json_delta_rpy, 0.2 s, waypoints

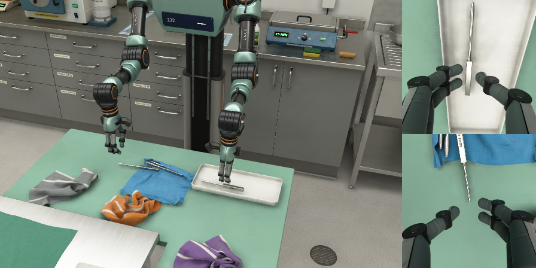R 595 -111 937, 0 12 -99, 100 1 0, 27, tips 0 -23 145, 12 21 147, -12 21 146. L 589 323 908, 1 0 -100, -100 -1 -1, 19, tips 0 18 146, 12 -17 147, -12 -17 147. Base. Camera 1770 616 1884, -79 -27 -55, -32 95 1

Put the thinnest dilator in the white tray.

{"right": {"position": {"x": 0.3, "y": -0.4, "z": -0.2}, "rotation": {"roll": 0.3, "pitch": -0.2, "yaw": 0.1}, "thumb": {"thumb_x": 0.0, "thumb_y": 0.0, "thumb_z": 0.1}, "index": {"index_x": 0.0, "index_y": 0.7, "index_z": -0.1}, "middle": {"middle_x": 0.0, "middle_y": 0.6, "middle_z": 0.8}}, "left": {"position": {"x": 2.4, "y": -45.4, "z": 10.4}, "rotation": {"roll": 0.0, "pitch": 0.1, "yaw": 0.0}, "grip": 0.14, "thumb": {"thumb_x": 0.0, "thumb_y": 0.1, "thumb_z": 0.0}, "index": {"index_x": 0.0, "index_y": 0.2, "index_z": -0.1}, "middle": {"middle_x": 0.0, "middle_y": 0.5, "middle_z": 0.1}}, "base": {"forward": -0.1, "left": 0.4, "turn_left": 0.0}}
